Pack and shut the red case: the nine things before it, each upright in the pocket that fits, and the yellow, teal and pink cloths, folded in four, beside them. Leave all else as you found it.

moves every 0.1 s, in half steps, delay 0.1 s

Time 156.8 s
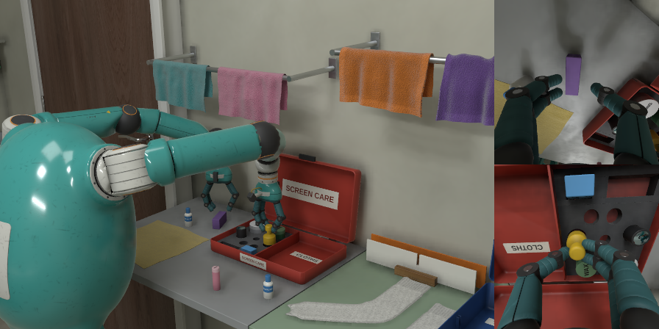C518 R511689689501600500426501567015t500483645i512516647m488513646e505602621 L471692741500600500596500473042t500530645i512471646m488471646e404610720

R497506499
R500508500
R500510500
R500512500
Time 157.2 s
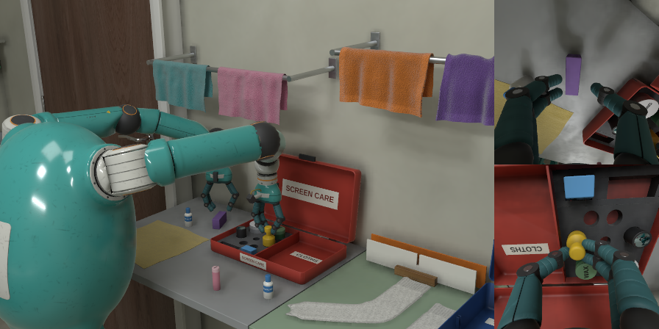C518 R511690689501600500426501567015t500483645i512516647m488513646e505602621 L471691741500600500596500473042t500530645i512471646m488471646e404610720

R500512500
R500512500
R500510500
R500510500
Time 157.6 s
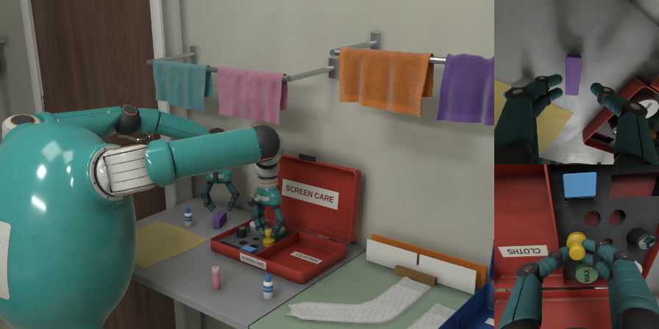C518 R511693689501600500426501567015t500483645i512516647m488513646e505604621 L471692741500600500596500473042t500530645i512471646m488471646e404610720

R500512500
R500510500
R500506500
R500500500
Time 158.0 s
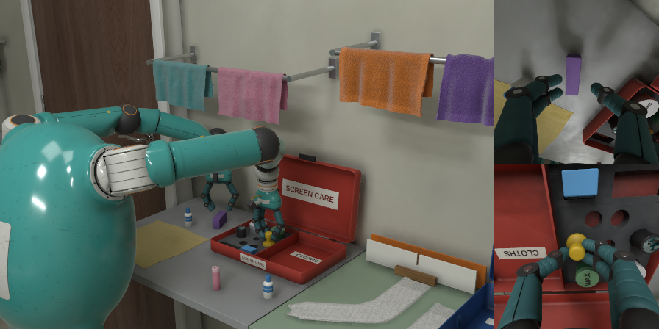C518 R511695689501600500426501567015t500483645i512516647m488513646e505605621 L471691741500600500596500473042t500530645i512471646m488471646e404610720

hold
hold
hold
hold
hold
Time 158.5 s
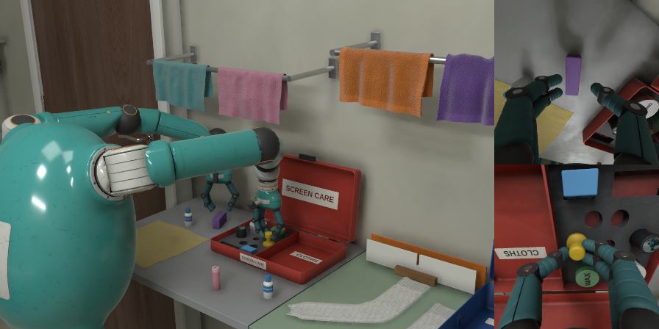C518 R511695689501600500426501567015t500483645i512516647m488513646e505605621 L471692741500600500596500473042t500530645i512471646m488471646e404610720

Rt500505498i500495498m500497499
Rt500501500i500499500m500499500
Rt500499500i500501500m500501500
Rt500498500i500503500m500503500
Rt500497500i500504500m500504500
Rt500496500i500504500m500504500
Rt500497500m500505500
Rt500499500
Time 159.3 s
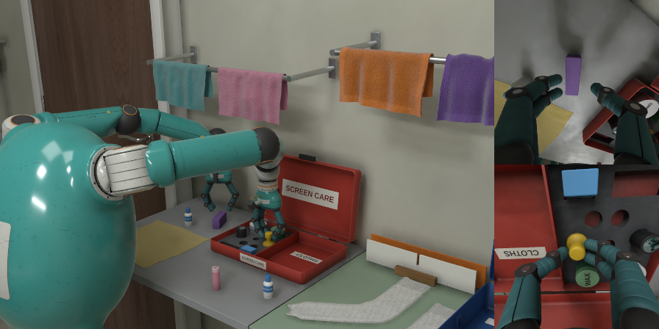C518 R511695689501600500426501567023t500479646i512520647m488517646e505605621 L471692741500600500596500473042t500530645i512471646m488471646e404610720

hold
hold
Rm500501500
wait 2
R500488500t500499500i500501500m500501500
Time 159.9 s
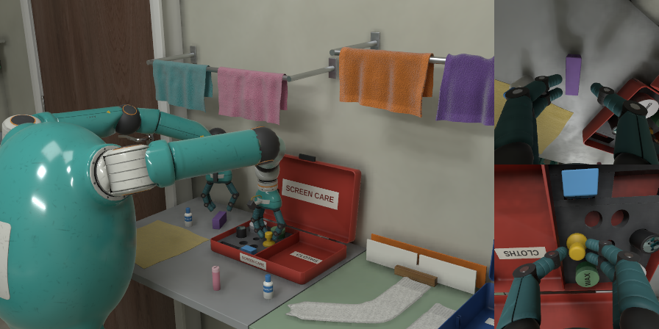C518 R511695689501600500426501567027t500478646i512521647m488521646e505605621 L471691741500600500596500473042t500530645i512471646m488471646e404610720

R498474496t500498500i500502500m500502500
R499458485
R497452468t500498500i500502500m500502500
R498466443501502502500
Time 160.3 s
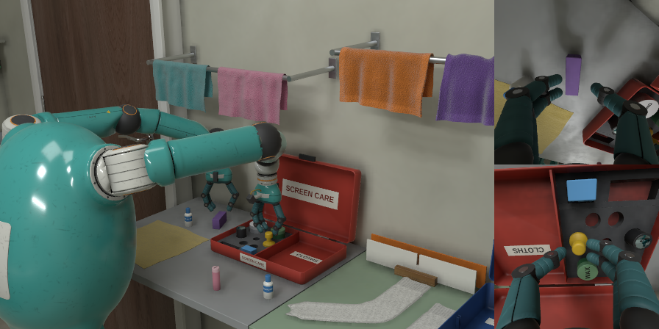C518 R511690687501600500426501567029t500476646i512523647m488523647e506602619 L471692741500600500596500473042t500530645i512471646m488471646e404610720

R497486423t500498500i500502500m500502500
R496496412e517476424
R495496415i500502500m500502500e511476425
R496496417t500499500e509480424 L498502501t500497500i500503500m500503500
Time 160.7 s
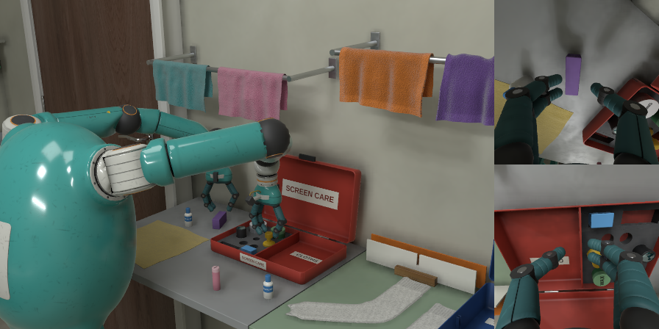C518 R510685670500600501426500567034t500474646i512525647m488525647e510596604 L471692741500600500596500473042t500530645i512471646m488471646e404610720

R497498414t500498500i500502500e504484424 L496506502t500498500i500502500m500502500
R494500413m500501500 L495512503500502500500t500495499i500504499m500504499
R496494417m500501500 L497508504t500499500i500501500m500501500
R495500415 L495516503t500497500i500502500m500502500
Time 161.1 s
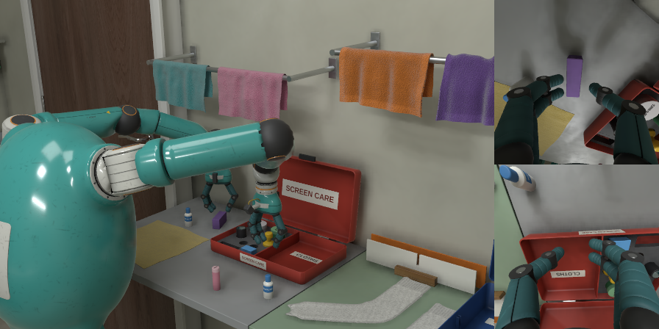C518 R509684654500600501426500567037t500472646i512526647m488526647e511592587 L471693742500600500596500472037t500528645i512473646m488473646e403610720

R497502414 L496516502500502500500t500500501i500501501m500501501
R498502416 L498514501t500497500i500502500m500502500
R496504417 L500514500t500500501i500501500m500501500
R497506419 L500514500
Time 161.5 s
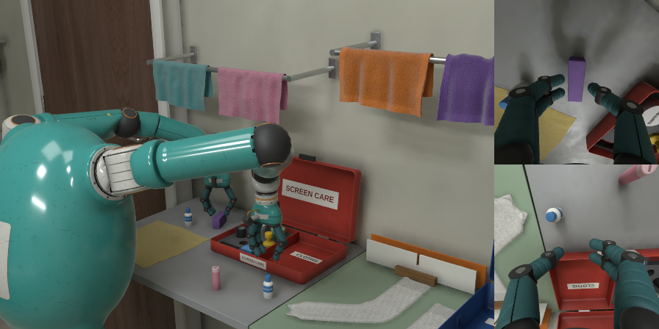C518 R508685633500600501426500567038t500472646i512527647m488527647e509590569 L470696742500600500596500471033t500525645i512475646m488475646e403612720

R496508426 L500514500t500500501
R498514452 L500512500t500501500
R498518479 L500508500t500500499
R499512494 L499504503
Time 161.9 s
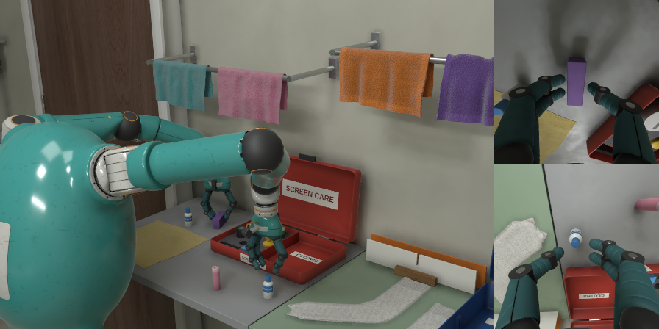C518 R507687619500600501426500567038t500472646i512527647m488527647e504589556 L470699742500600500596500471034t500526646i512475646m488475646e404615719

R500504500
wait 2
Lt500497500i500503500m500503500
Lt500496500i500504500m500504500
Li500504500m500504500
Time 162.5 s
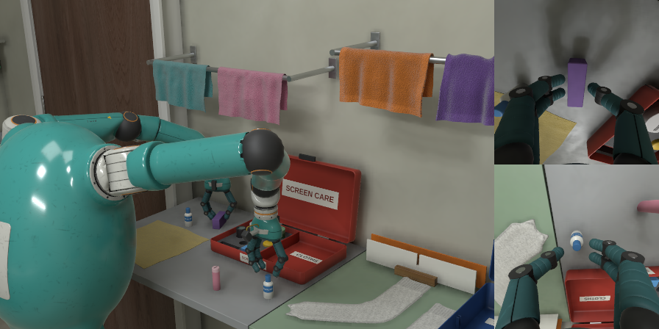C518 R507688619500600500426500567038t500472646i512527647m488527647e505590556 L470699742500600500596500471032t500525645i512475646m488475646e404615719

Lt500496500i500504500m500504500
Lt500496500i500504500m500504500
Li500504500m500504500
Lt500499500i500501500m500501500
Lt500495498i500503499m500503499
Lt500491497i500506498m500506498
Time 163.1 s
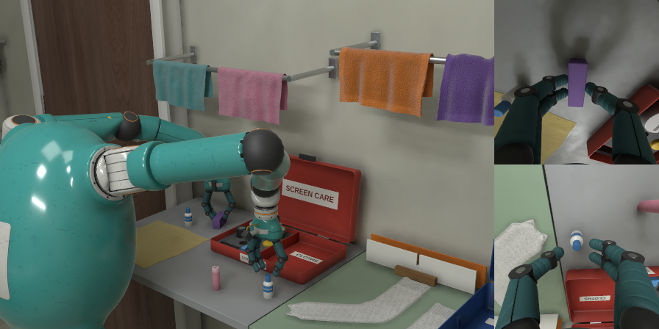C518 R507688619500600500426500567038t500472646i512527647m488527647e505590556 L470699742500600500596500471023t500521645i512480647m488480647e404615719

Lt500490496i500507497m500507497
Lt500490497i500508498m500508498
Li500508498m500508498
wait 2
L500490500500498500500
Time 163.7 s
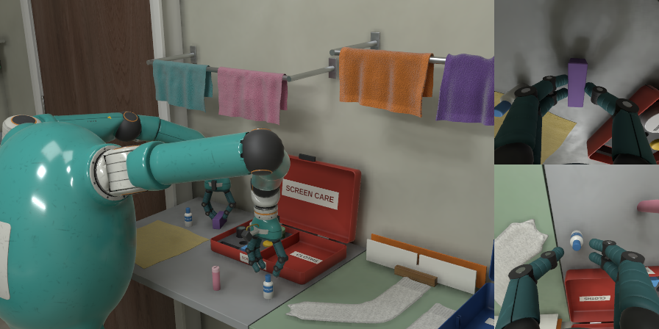C518 R507688619500600500426500567038t500472646i512527647m488527647e505590556 L470699742500600500596500471021t500519645i512481646m488481646e404615719

L502474499500496500500
L502450499500492500500
L502436495500488500500
L503440485500482500500
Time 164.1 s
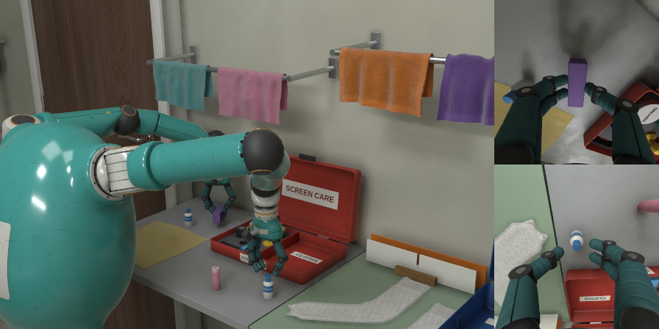C518 R507688619500600500426500567038t500472646i512527647m488527647e505590556 L470694742500600500597500474021t500519645i512481646m488481646e403610721

L506456468498476501500
L508476453498470501500
L509492446500466500500
L510500444500466500500
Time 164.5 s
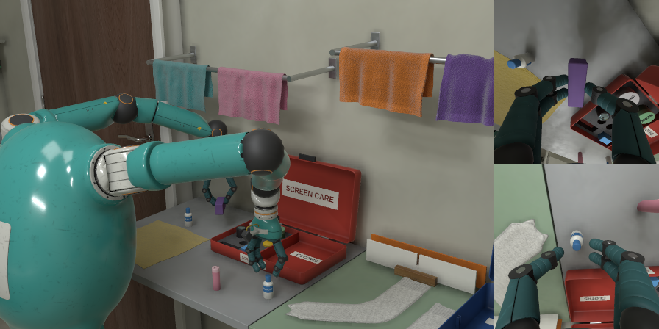C518 R507688619500600500426500567038t500472646i512527647m488527647e505590556 L471684734500600500600500495021t500519645i512481646m488481646e402601722

L510498441500466500500
L510500439500466500500
L512500440500466500500
L510500441498466501500
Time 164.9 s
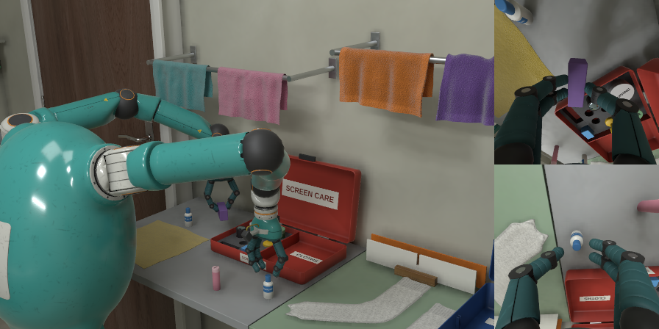C518 R507688619500600500426500567038t500472646i512527647m488527647e505590556 L473684722500600500598500521021t500519645i512481646m488481646e404597719

L510500441498466501500
L509500442500466500500e518480473
L510500439500466500500
L510498441500466500500
